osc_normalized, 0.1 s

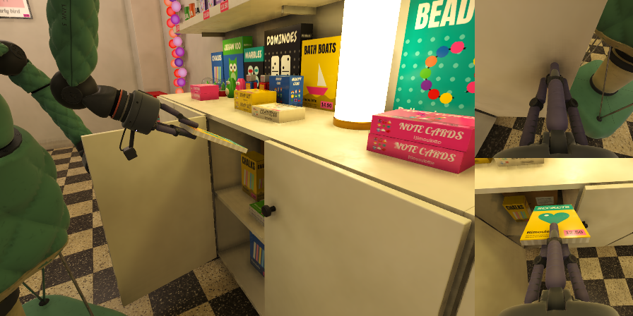R 345 -360 343, 62 -63 -46, -45 -77 44, 19. L 397 -20 155, -55 -79 -27, -79 38 48, 27. Camera -205 -653 490, 89 29 -34, 30 -95 -4

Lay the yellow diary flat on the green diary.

[0.043, 0.017, -0.129, -0.020, -0.015, 0.006, 1.00, 0.000, 0.000, 0.000, 0.000, 0.000, 0.000, 1.00]
